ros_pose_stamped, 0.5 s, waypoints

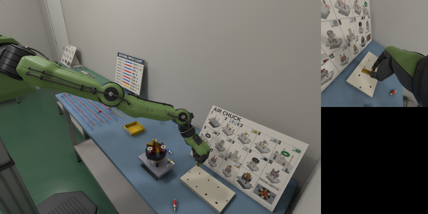R 444 -750 119, 8 0 -100, -9 -100 -1, 1, tips 15 35 124, 16 57 125, 6 45 63, -10 42 56. Base. Camera -121 -944 678, 71 53 -47, 60 -80 3
pose: {position: {x: 0.4444, y: -0.7504, z: 0.1186}, orientation: {x: -0.998, y: 0.046, z: -0.040, w: 0.002}}
gripper: {position: 0.0010}
thumb: {thumb_x: 0.0148, thumb_y: 0.0348, thumb_z: 0.1237}
index: {index_x: 0.0164, index_y: 0.0569, index_z: 0.1254}
middle: {middle_x: 0.0061, middle_y: 0.0447, middle_z: 0.0631}
ring: {ring_x: -0.0099, ring_y: 0.0420, ring_z: 0.0561}
base: {forward: 0.0000, left: 0.0000, turn_left: 0.000}

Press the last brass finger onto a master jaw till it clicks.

pose: {position: {x: 0.4440, y: -0.7501, z: 0.1651}, orientation: {x: -0.998, y: 0.045, z: -0.044, w: 0.000}}
gripper: {position: 0.0001}
thumb: {thumb_x: 0.0160, thumb_y: 0.0445, thumb_z: 0.1206}
index: {index_x: 0.0180, index_y: 0.0461, index_z: 0.1216}
middle: {middle_x: 0.0061, middle_y: 0.0446, middle_z: 0.0630}
ring: {ring_x: -0.0099, ring_y: 0.0425, ring_z: 0.0557}
